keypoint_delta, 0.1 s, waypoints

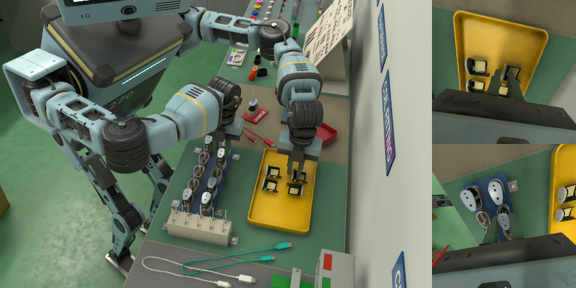R 14 857 905, -2 100 -1, 96 2 -27, 22. L 222 886 857, -2 100 2, 96 3 -28, 16. Base. Camera 1720, 0 67 74, 100 0 0

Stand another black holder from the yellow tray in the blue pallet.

R499506500506500498494500502 L499506501502500498502500498 B500500500
